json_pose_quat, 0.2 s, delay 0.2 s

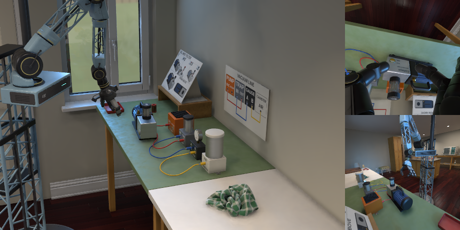R 348 421 193, 22 27 -94, -71 70 4, 60, tips 0 -43 168, 30 125 157, 0 41 169, -30 125 157. Base. Camera 1467 -2114 1218, -27 89 -36, 96 29 0
{"arm": {"position": [0.348, 0.421, 0.193], "rotation": [0.156, -0.379, 0.908, 0.086], "gripper": 0.060, "thumb": [0.000, -0.043, 0.168], "index": [0.030, 0.125, 0.157], "middle": [0.000, 0.041, 0.169], "ring": [-0.030, 0.125, 0.157]}, "base": [0.000, 0.000, 0.000]}

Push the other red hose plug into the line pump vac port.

{"arm": {"position": [0.348, 0.419, 0.196], "rotation": [0.150, -0.378, 0.910, 0.083], "thumb": [0.000, -0.043, 0.167], "ring": [-0.030, 0.124, 0.157]}}
